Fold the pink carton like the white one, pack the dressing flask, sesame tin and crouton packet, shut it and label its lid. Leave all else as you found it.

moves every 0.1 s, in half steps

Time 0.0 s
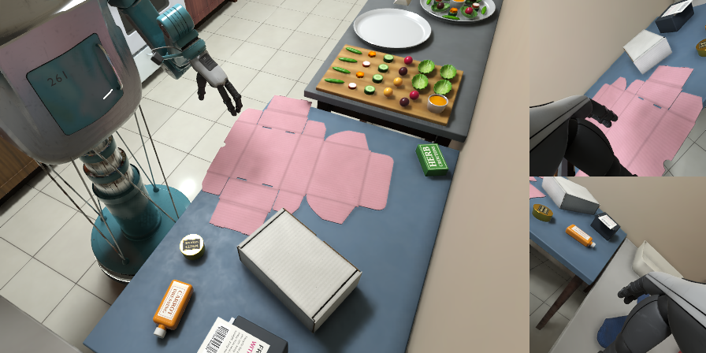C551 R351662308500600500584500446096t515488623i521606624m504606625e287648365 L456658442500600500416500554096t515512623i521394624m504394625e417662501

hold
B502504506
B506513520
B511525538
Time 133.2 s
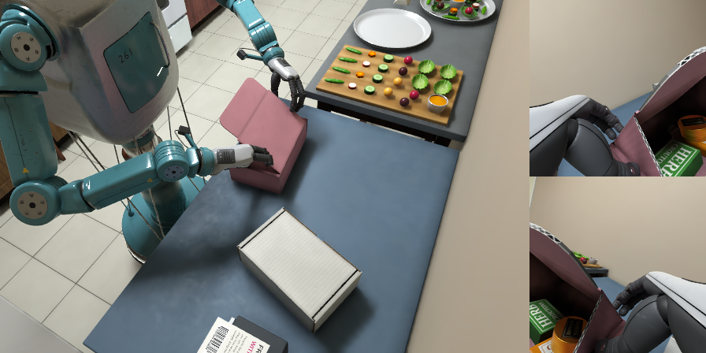C551 R482670399536582544593464491046t515516625i522577626m504579625e373649358 L502670451496582443426536557047t516484624i522423625m504421626e458635559

R496508502509500523500m500499500 L496508502512500523500m500502499
R496508502509500523500m500498500 L496508502509500523500i499501500
R496508502507500522500i500501500 L496506499507500522500
R497508503509500521500i500502500m499497500 L497506500507500519500i499499500
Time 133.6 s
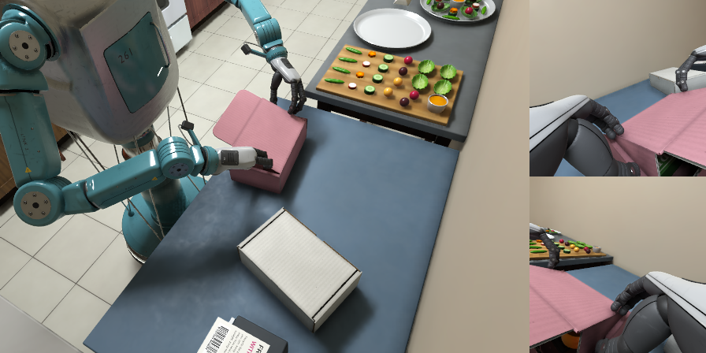C551 R481671400523584549597479490046t515516625i521574626m505580625e377647356 L501672452483584449421520558046t515484624i521425625m504421625e462631558

R499508502508500518500i500503500m499496500 L497504500507500517500m500504500
R499508502505500512500 L498504499504502511500i500498500e512488495
Rm500495500 L498502499502502504500
hold
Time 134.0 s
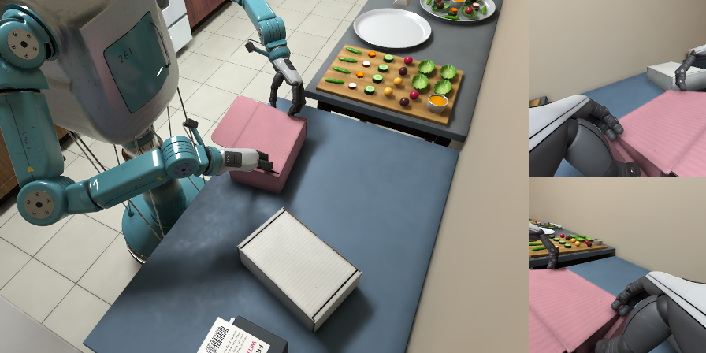C551 R480672400516584552599488489047t515516625i521577626m504578625e380646356 L500673452475584451420511559045t515484624i521423625m504424625e464629557

hold
Lm500499500
hold
Li501500501
L500498497m500498500
Rm499496499
hold
Lm501498501
Rm500496500 Lm501497501
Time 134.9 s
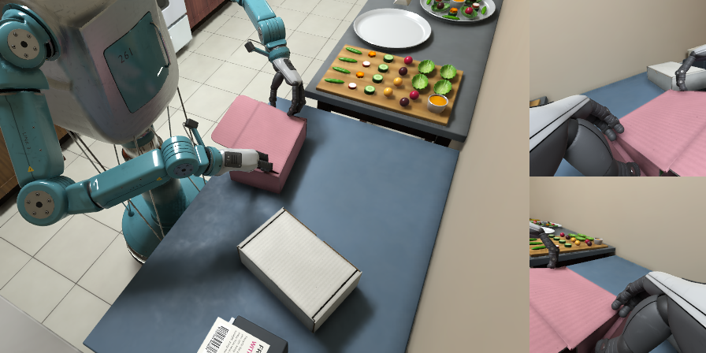C551 R480673400515584552599489489045t515516625i521577626m503575625e380646356 L500672452476584452420511559046t516484624i522423626m504424625e464629557

Rm501500501
R501496498499500502500m501502501 L503498500499500502500t500502501i499498500m501494501
R499474483495502506500 L514480512498496509500t500508500i499492499m501488500
R492448469491502513500i499499500m500503501 L527464523497492519500t500513500i499485499m501480500
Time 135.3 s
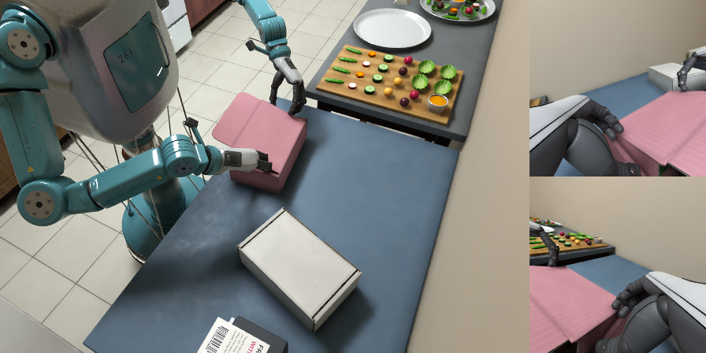C551 R480671399514585551599490488046t515516625i522578626m504576625e380645355 L501671453474583451419510558052t515486625i521420626m505419626e465628557

R477428472489494519500m500502500 L537466519501488527500t500517500i500482499m500481499
R461418485490484523500 L536480504504488532500t500517500i500482500m499484500
R451416492493476526500 L534490495507488535500t500517499m499488500
R449418498495472527500 L533492492510488535500i500493499
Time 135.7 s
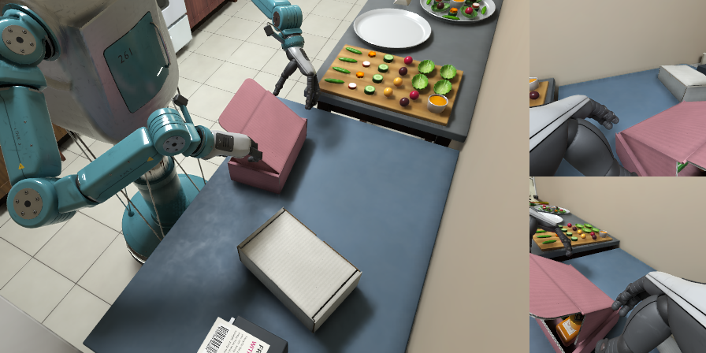C551 R472655394496589545600506498046t515516625i521577626m504577626e386635347 L508665455461577449415490551094t515506624i521398625m504397625e469624554

R454422508495468525500 L533494489511486536500i500496499
R461426514497466521500 L533494489511486536500
R470432522500466518500 L533496489510486535500t500501500
R480438530503464515500 L533496489510486535500
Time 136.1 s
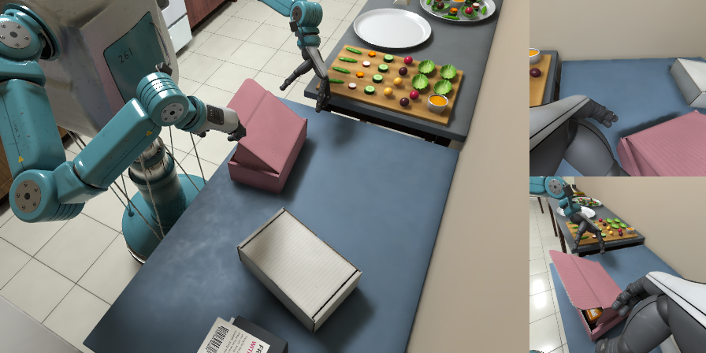C551 R462639397472588539596521520046t515516625i521577626m504578626e395626344 L515664452446568450416464541096t515512623i521395625m504394625e475623544

R487446539505462512500 L530496489510486535500
R494456547506462511500 L527496487508488533500
R499470557511462509500 L518498482506490529500
R501482567513464506500 L508500475506490524500
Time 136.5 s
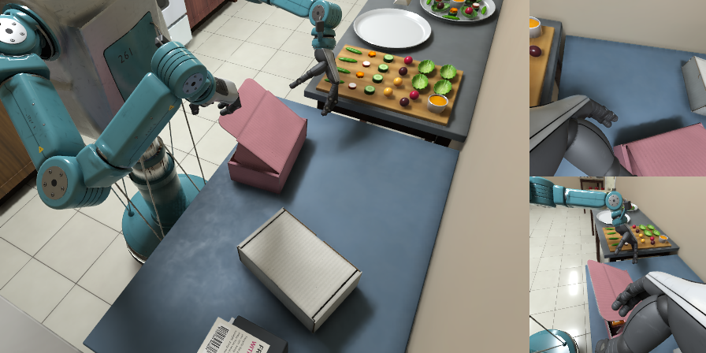C551 R460629406456584533584527547046t515516625i521577626m504578626e408622349 L520663449435556448425442531096t515513623i521395624m504394625e479621533

R501500575515464505500 L495502469503492518500
R505512583516464503500 L486504464501494514500
R508524592517464504500 L481506460500494513500
R509532597519466503500 L480506459498494511500
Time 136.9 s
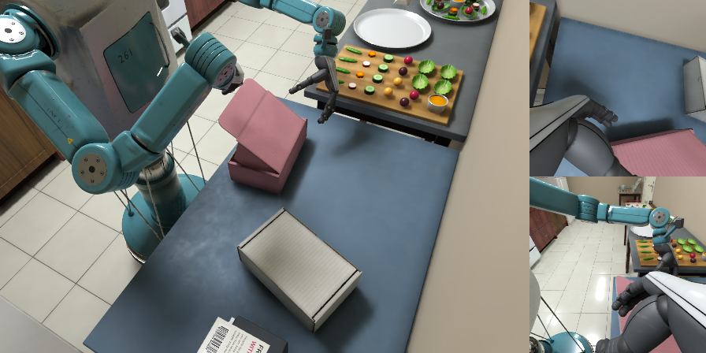C551 R460631423445578528568523570046t515516625i521577626m504578626e419626360 L517663442431549446431433527096t515512623i521395624m504394625e480621525

R509536597519466503500 L479508463498496509500e500504482
R508532592517468502500e536512563 L478510470499496507500e500502487
R506520561513480500500e524498534 L476516482503500505500e498506493
R500508524506492500500e509494505 L474522493504504501500
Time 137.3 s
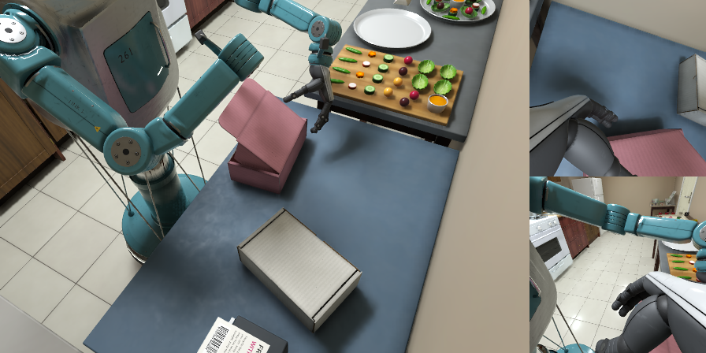C551 R461637441437574524550515585046t515516625i521577626m504578626e426628372 L513665436430544444435429525096t515512623i521395624m504394625e480622522

R500502503e501496496 L477522499506506500500
L482518503504506498500
L487510502
L496504502
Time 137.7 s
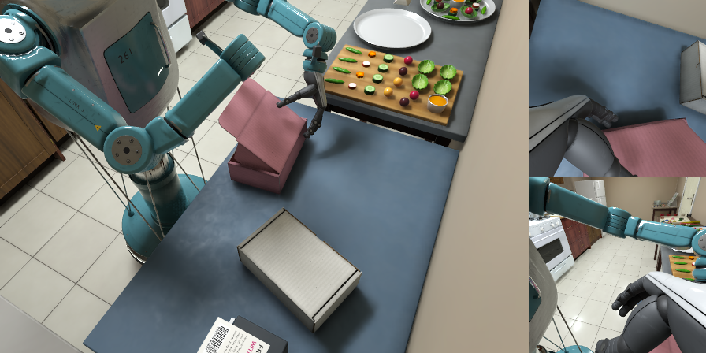C551 R461637442438574524550514586046t515516625i521577626m504578626e426628372 L509669436428546448435428526096t515512623i521395624m504394625e479624523

hold
hold
R503522503498500496500 L497500500
R505540504498500493500 L496502502
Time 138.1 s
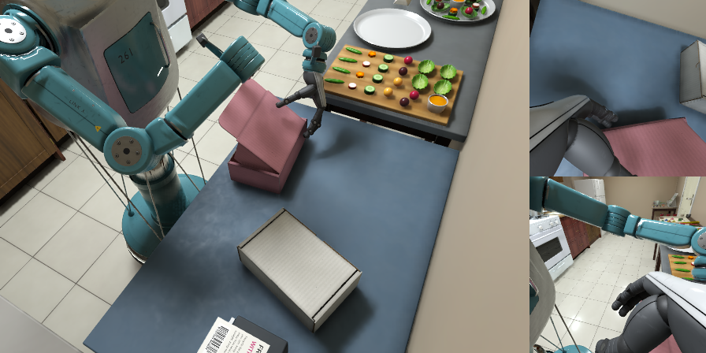C551 R462640442439575524550514585046t515516625i521577626m504578626e426628372 L508669436428546448435428526096t515512623i521395624m504394625e479624523

R506536502 L497502500
R508520499498502499500
R510512498
R510510498498500499500
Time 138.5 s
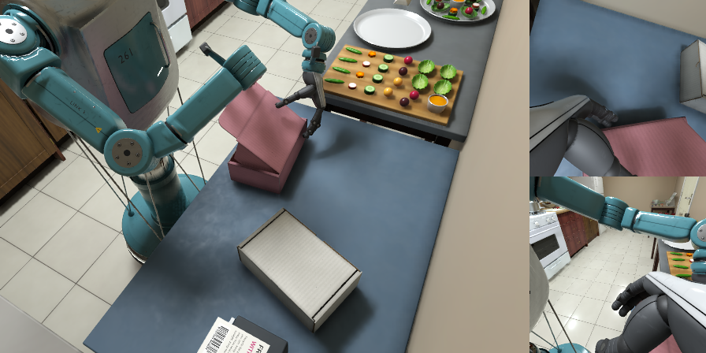C551 R464645442440576524551514585046t515516625i521577626m504578626e425630372 L508669436428546448435428526096t515512623i521395624m504394625e479624523

R503520500500500497500
R496530502498500496500
R490536502497500492500
R492538501494500489500
